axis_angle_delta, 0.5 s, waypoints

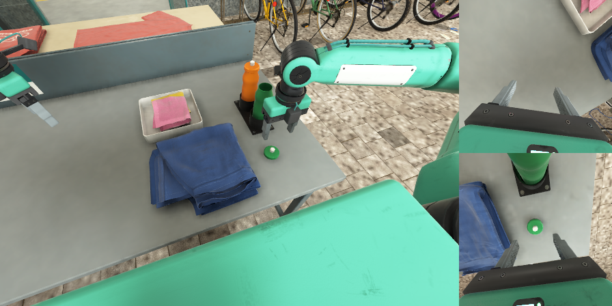R 438 -281 114, 0 0 -100, 2 -100 0, 73. L 637 330 185, -1 -1 -100, -78 -62 1, 81. Base. Camera 123 -23 541, 55 -18 -82, -32 -95 0

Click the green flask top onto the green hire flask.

right position: -0.5 0.2 -10.4; rotation: 0.70 0.46 0.54 0.1
left position: 0.0 0.0 0.0
base: 0.0 0.0 0.0
